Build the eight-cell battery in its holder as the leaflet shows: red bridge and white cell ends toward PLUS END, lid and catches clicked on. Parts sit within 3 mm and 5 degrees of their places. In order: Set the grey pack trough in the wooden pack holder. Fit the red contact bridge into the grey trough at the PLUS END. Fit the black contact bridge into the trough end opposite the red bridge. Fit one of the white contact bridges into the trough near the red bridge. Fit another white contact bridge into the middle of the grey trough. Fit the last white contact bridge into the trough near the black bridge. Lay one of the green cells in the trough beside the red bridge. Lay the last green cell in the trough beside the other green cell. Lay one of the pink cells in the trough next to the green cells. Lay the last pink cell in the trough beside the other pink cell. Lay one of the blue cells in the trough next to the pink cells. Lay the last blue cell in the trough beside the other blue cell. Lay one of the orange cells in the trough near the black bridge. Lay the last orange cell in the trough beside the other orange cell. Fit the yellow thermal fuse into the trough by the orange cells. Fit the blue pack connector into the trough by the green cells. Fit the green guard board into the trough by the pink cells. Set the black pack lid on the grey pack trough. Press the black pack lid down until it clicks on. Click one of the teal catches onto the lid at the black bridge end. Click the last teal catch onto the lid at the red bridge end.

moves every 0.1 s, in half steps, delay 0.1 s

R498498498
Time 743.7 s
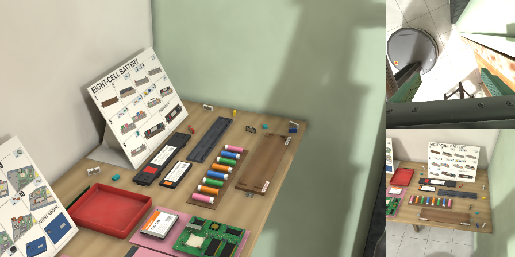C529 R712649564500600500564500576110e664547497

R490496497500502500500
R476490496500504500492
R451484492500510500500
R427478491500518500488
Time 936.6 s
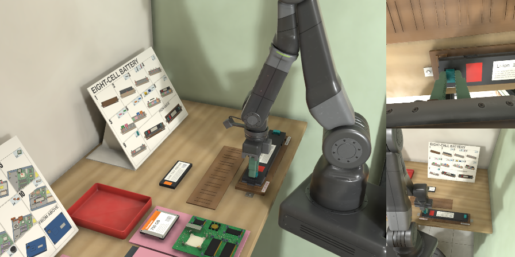C529 R547700541500600500540500592015e559552521

R502498500500500500514
R502498500500500502508
hold
hold
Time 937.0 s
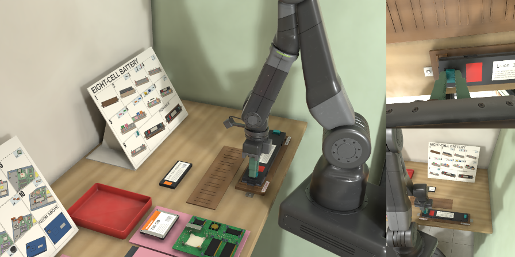C529 R547700541500600500540500592015e559552521

hold
R500492500
R500482500
R502464500
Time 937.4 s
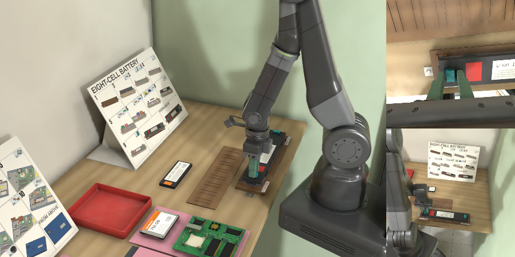C529 R547699541499600500540500592023e560551521

R502446500500500500523
R500424500
R500406500500500500540
R502404500500500498540
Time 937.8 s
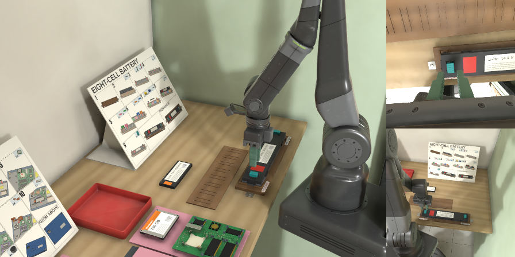C529 R547687541499600500540500592023e578546515

R502414500500500498531
R500446500
hold
R498502500
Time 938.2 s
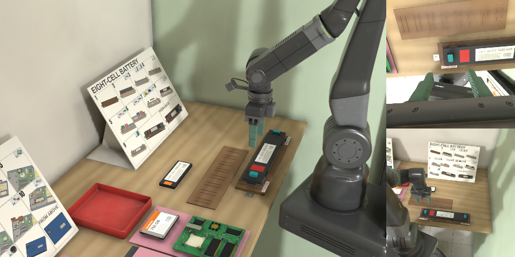C529 R547670541499600500540500592063e601543509

hold
hold
hold
hold
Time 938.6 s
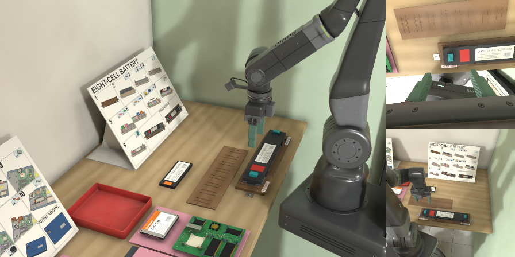C529 R547670541500600500540500592070e601543509

hold
hold
hold
hold
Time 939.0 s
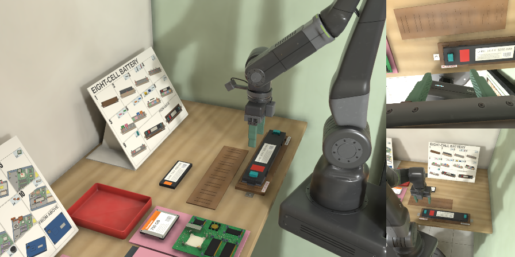C529 R547670541500600500540500592070e600543509

hold
hold
hold
hold
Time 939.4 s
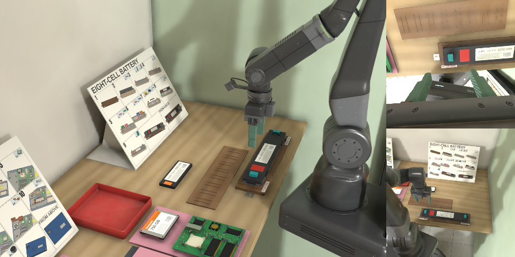C529 R547670541500600500540500592070e600543509

done
